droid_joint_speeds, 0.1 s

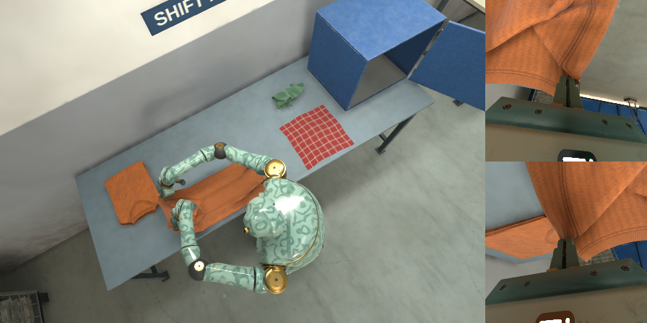R joints 96 27 -74 69 99 -79 29, 717 -138 169, 46 31 -84, -55 84 1, 4. L joints 116 2 -105 76 110 -107 142, 611 23 168, 45 29 -85, -55 84 0, 4. Torso joints 245. Base. Camera 91 212 1547, 13 -38 -92, -99 -7 -11

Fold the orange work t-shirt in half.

[-0.11, -0.04, 0.09, -0.02, -0.31, 0.45, -0.12, 0.99, -0.01, 0.03, -0.11, 0.03, -0.35, 0.06, 0.06, 0.99, 0.000, 0.000, 0.000, 0.00]
